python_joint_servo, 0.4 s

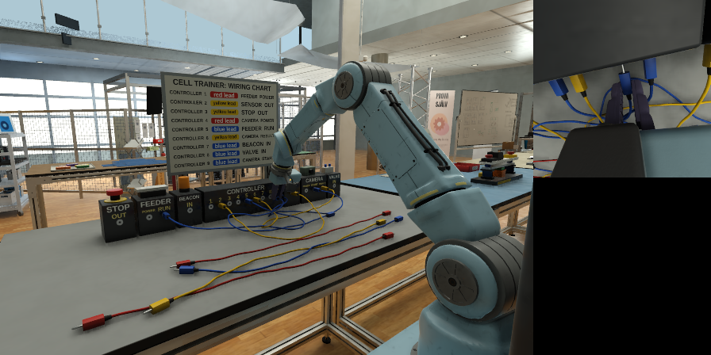R joints 9 36 3 84 -11 45 -19, 693 -76 62, 36 0 -93, -2 -100 0, 13. Torso joints 457. Base. Camera -112 507 293, 81 -56 -17, -57 -82 -1
arm.servo_j([0.161, 0.632, 0.047, 1.472, -0.183, 0.788, -0.329])
arm.gripper.move(0.013)
torso.move(0.457)
base.move(0.000, 0.000, 0.000)

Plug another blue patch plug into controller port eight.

arm.servo_j([0.156, 0.654, 0.044, 1.432, -0.190, 0.808, -0.331])
arm.gripper.move(0.000)
